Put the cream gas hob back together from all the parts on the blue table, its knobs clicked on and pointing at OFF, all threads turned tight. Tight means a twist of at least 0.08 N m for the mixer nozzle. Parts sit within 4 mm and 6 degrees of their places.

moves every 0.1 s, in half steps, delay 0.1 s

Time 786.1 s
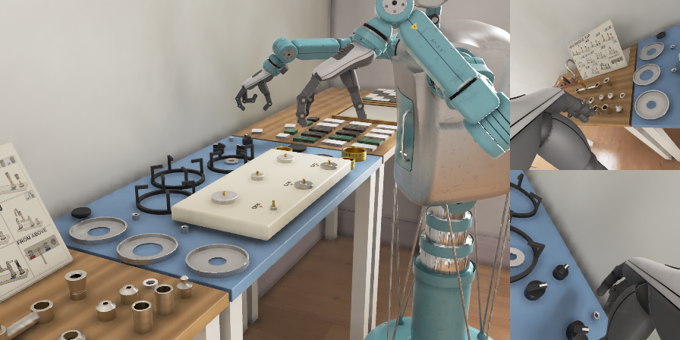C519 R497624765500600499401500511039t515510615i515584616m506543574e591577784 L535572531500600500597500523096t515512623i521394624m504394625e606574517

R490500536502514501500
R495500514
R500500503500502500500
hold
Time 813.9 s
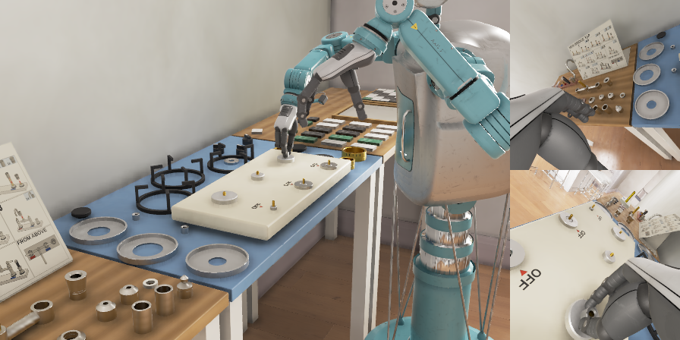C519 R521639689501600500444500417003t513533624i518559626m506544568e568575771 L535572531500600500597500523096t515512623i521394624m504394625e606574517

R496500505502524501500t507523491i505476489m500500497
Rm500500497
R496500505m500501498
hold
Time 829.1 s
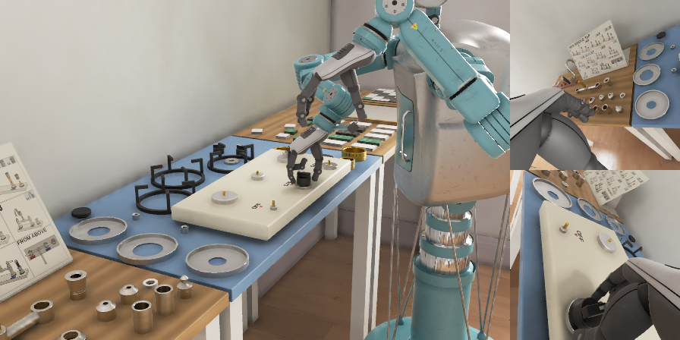C519 R530639634500600500404500474028t515517624i515576625m506543574e541585713 L535572531500600500597500523096t515512623i521394624m504394625e606574517

Rt500504500i500495500
Rt500504500i500495500
Rt500504500i500495500
Rt500504500i500499500
Rt500501500i500497499
Ri500496499m500500499
Rm500500498
R500498500m500500497e498490499
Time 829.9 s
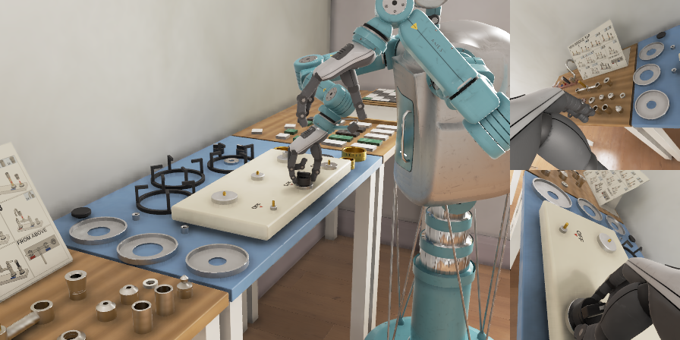C519 R530639634500600500404500474020t515522624i515571625m507544574e541585713 L535572531500600500597500523096t515512623i521394624m504394625e606574517

R500494500t500502500
R500492500
R501492498m500500499
hold
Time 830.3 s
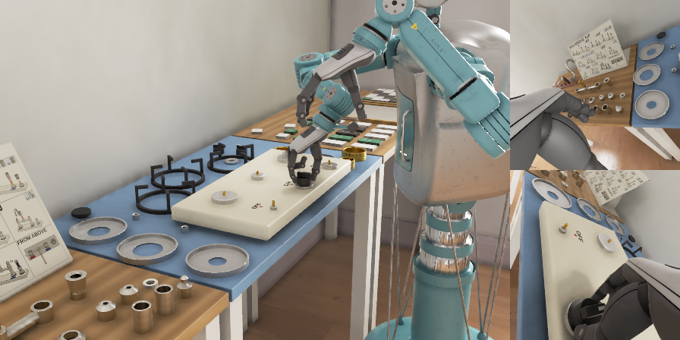C519 R530639634500600500404500474020t515522625i515571625m507544571e541583713 L535572531500600500597500523096t515512623i521394624m504394625e606574517

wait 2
Rt500501500i500498500
Rt500501500i501500500
R502496501t500499500i500501500
Rt500498500i500502500
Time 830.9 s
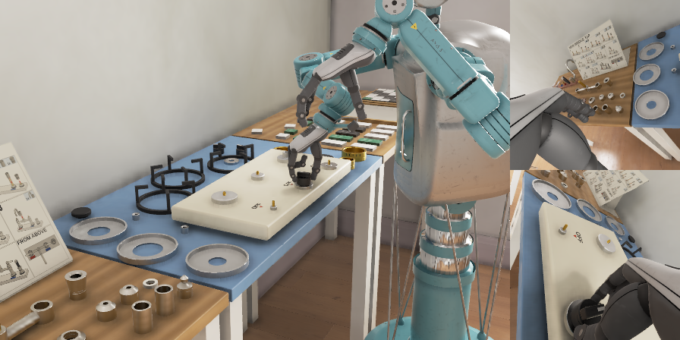C519 R530638634500600500404500474021t515521625i514571626m507544570e541583713 L535572531500600500597500523096t515512623i521394624m504394625e606574517

Rt500497500i500502500
Rt500496500i500502500
Rt500495500i500505500m500500502
Rm500500503
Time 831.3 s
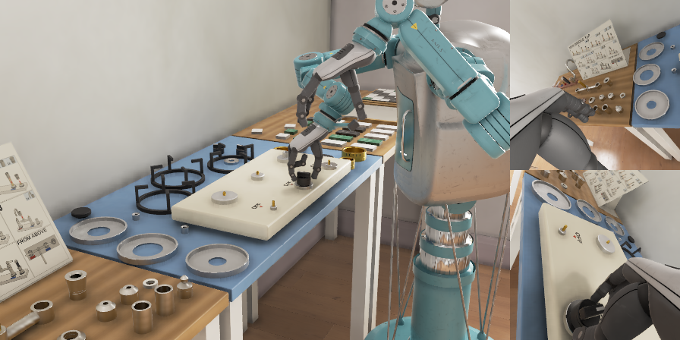C519 R530638634500600500404500474027t515517625i515575626m507544571e541583713 L535572531500600500597500523096t515512623i521394624m504394625e606574517

Rt500498500
Rm500500502
Ri501500500
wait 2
R500498500
R500494500
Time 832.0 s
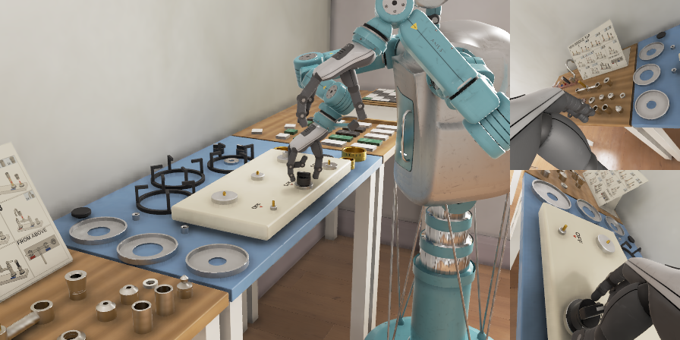C519 R530638634500600500404500474030t515515625i515578626m507543574e541583713 L535572531500600500597500523096t515512623i521394624m504394625e606574517

R500488500
R500482500
R500478500
R494478513
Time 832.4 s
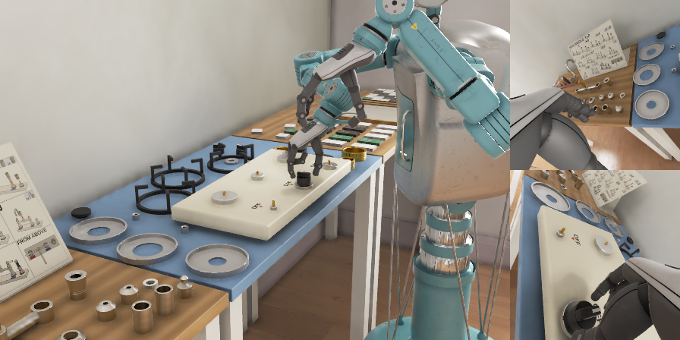C519 R530635634500600500404500474030t515515625i516578626m507543574e540582713 L535572531500600500597500523096t515512623i521394624m504394625e606574517

R484482537500502500500
R472488566
R464492590500504500500e510484591
R458494609500504500500e520482608
